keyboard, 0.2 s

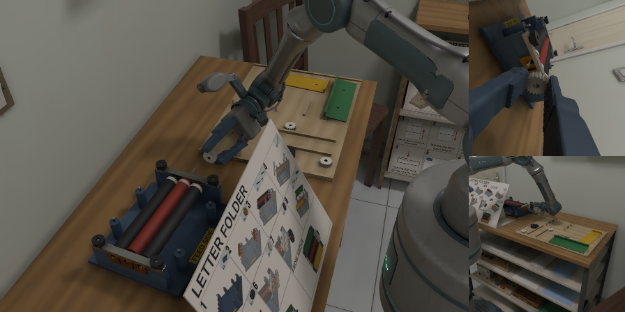R -79 716 861, -59 15 -79, -52 -83 22, 27. Base. Camera 816, -2 65 76, 100 3 0

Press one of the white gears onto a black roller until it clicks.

> a7 f8 s6 k1 q1 j1 x12
